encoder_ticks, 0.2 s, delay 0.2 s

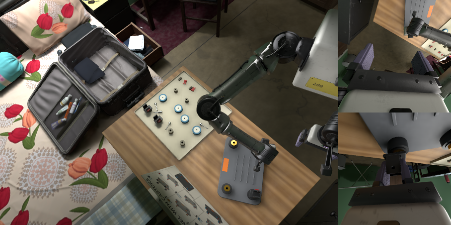R joints 67 35 -111 112 86 -79 -116, 290 -152 74, -48 -13 -87, 26 -97 0, 27. L joints 106 16 -83 114 109 -94 100, 368 -18 466, 0 0 -100, 0 -100 0, 94. Torso joints 462. Base. Camera 753 -221 1299, -31 -33 -89, -48 87 -15
2808,2442,787,3322,3026,1149,732,27,3256,2228,1103,3343,3287,980,3181,94,462,0,0,2048

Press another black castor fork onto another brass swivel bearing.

2806,2435,773,3313,3017,1168,729,0,3256,2230,1104,3344,3288,979,3180,94,462,0,0,2048
